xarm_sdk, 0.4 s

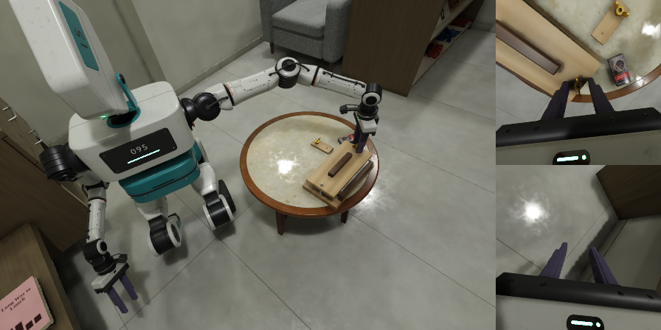R 333 -323 322, 57 0 -82, 71 -49 50, 50. L 246 774 516, 0 0 -100, -91 42 0, 44. Base. Camera 785 149 1364, -62 16 -77, 41 90 -14
right.set_servo_cartesian([333.4, -322.5, 322.4, 148.6, -16.4, 65.1])
right.set_gripper_position(329)
left.set_servo_cartesian([246.4, 773.9, 515.9, 179.8, 0.0, -114.9])
left.set_gripper_position(291)
base.move(0.0, 0.0, 0.0)

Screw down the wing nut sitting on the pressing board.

right.set_servo_cartesian([333.4, -322.6, 322.2, 148.6, -16.4, 65.1])
left.set_servo_cartesian([226.9, 758.4, 526.0, 179.9, -0.1, -115.0])
base.move(-0.3, 0.0, 0.0)
